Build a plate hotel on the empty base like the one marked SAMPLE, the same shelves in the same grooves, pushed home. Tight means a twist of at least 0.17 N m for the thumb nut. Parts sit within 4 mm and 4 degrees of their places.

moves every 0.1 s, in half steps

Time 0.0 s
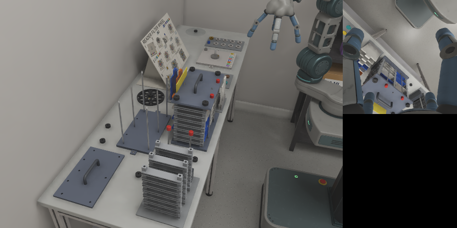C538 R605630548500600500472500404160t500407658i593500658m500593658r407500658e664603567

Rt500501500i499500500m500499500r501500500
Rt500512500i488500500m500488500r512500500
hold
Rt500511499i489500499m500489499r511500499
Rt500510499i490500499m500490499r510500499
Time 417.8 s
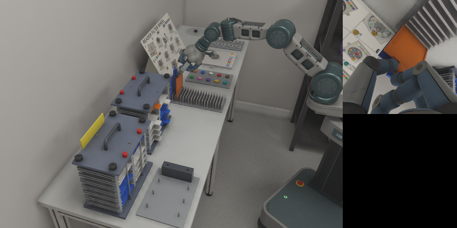C538 R516696593448584517468499405022t500483659i492500641m500524657r523500599e612628548

Ri503500504
Ri504500505
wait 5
R494478481
R488456464
R485440452497506503500
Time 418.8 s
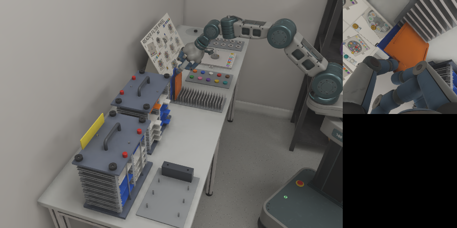C538 R514690588448584517467499406022t500483659i492500642m500524657r523500599e612627546

R491438456493516505500
R508442459488530507500
R526444460484542514500
R554444463478562520500
R579446465472578525500
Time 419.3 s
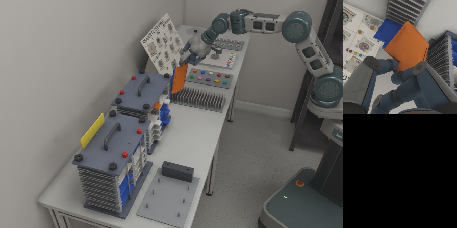C538 R521674578445580526434479427022t500483659i492500642m500524657r523500599e619614532

R586458458465580531500
R583474450459574536500
R574490444453568538500
R567500438451564537500
R559510430446560537500
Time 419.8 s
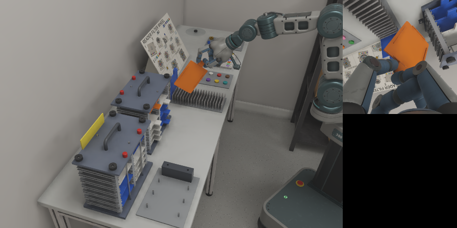C538 R541670563439572533423437495022t500483659i492500642m500524657r523500599e641601513

R553516427443556538500
R546520425441554539500
R538520422441552539500
R528522420440550537500
R518524422440548537500
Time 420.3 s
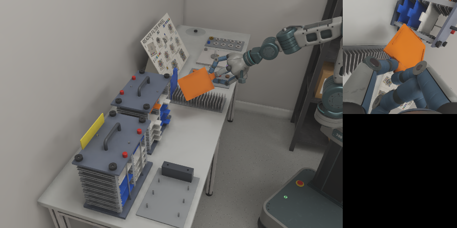C538 R550674544429564529459429557022t500483659i492500642m500524657r523500599e655598500

R506524423442546537500
R493526424442544537500
R480526426443540538500
R473526429443536538500
R466524436442534537500
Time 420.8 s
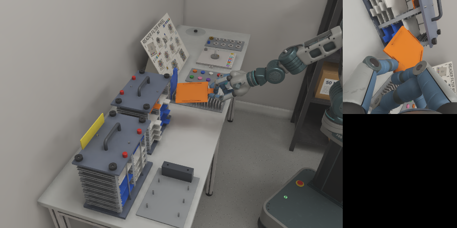C538 R546682523418551527513470595022t500483659i492500642m500524657r523500599e652599491

R460522448445532533500
R455514472458524525500
R456506493474514516500
R471502504486506508500
hold
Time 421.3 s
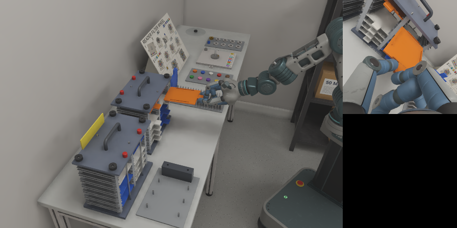C538 R536684518415545527530500595022t500483659i492500642m500524657r523500599e641603489

hold
hold
R499498503502500504500
R500498504501502508500
R500500504502502510500
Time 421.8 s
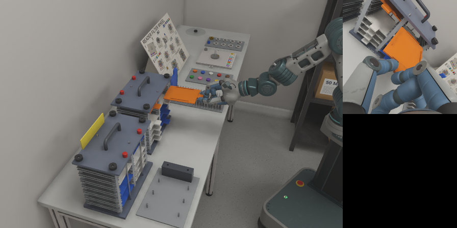C538 R536684519413541528531501595022t500483659i492500642m500524657r523500599e640604489

R499502503501502508500
R499502503
R500500500501500502500
R500498500
hold
hold
